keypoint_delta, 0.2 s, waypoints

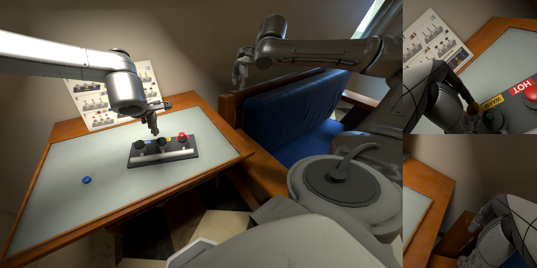R 168 276 601, 0 100 0, -24 0 97, 29, tips 14 20 134, 17 82 135, 7 47 80, -11 43 71. L -184 359 392, 0 100 0, 27 0 -96, 11, tips 15 -30 134, 17 -67 135, 7 -49 67, -11 -47 60. Base. Camera 504, 0 70 71, 100 0 0

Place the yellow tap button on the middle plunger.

R499500501501501494500501503t500499500i500500500m500500500r500500499 L512506498497500511503500489t501482495i502516495m500500500r500500500 B500500500
